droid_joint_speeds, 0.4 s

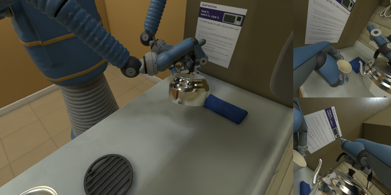R joints 109 -7 27 77 -42 54 -21, 871 215 193, 72 48 -50, 12 63 76, 0, tips 90 159 124, 40 74 91, 9 70 86, -22 66 75. L joints 114 26 22 121 13 71 34, 744 271 59, 70 -41 -59, -50 -87 0, 53, tips 27 -33 198, 42 -112 200, 11 -112 200, -19 -66 99. Torso joints 332. Camera 1126 -358 563, -56 50 -66, 70 71 -6

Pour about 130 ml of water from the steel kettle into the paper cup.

[0.06, -0.05, -0.02, 0.04, 0.03, -0.02, -0.10, 1.00, 0.000, 0.000, 0.000, 0.000, 0.000, 0.000, 0.000, 0.000, 0.000, 0.000, 0.000, 0.000, 0.00, 0.00, 0.00, 0.00, 0.00, 0.00, 0.00, 0.75, 0.002, -0.003, -0.001, 0.000, 0.000, 0.000, 0.000, 0.000, 0.000, 0.000, 0.000, 0.000, 0.001]
